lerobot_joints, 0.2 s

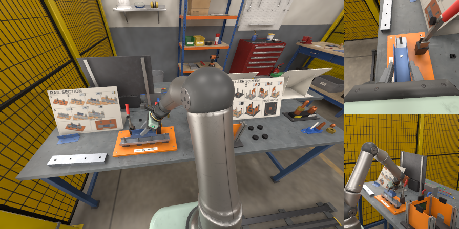R joints -15 22 -3 113 55 51 65, 485 240 132, -1 64 -77, 100 -1 -2, 39. Torso joints 460. Base. Camera 16 139 659, 74 -10 -67, -14 -99 0
{"j1.pos": -15.0, "j2.pos": 21.5, "j3.pos": -3.0, "j4.pos": 113.1, "j5.pos": 54.8, "j6.pos": 51.4, "j7.pos": 65.5, "grip.pos": 36, "t1.pos": 460.4, "forward.pos": 0.0, "left.pos": 0.0, "turn_left.pos": 0.0}

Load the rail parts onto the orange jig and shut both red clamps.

{"j1.pos": -14.3, "j2.pos": 23.0, "j3.pos": -2.4, "j4.pos": 114.1, "j5.pos": 56.6, "j6.pos": 49.7, "j7.pos": 62.7, "grip.pos": 27, "t1.pos": 460.4, "forward.pos": 0.0, "left.pos": 0.1, "turn_left.pos": 0.0}
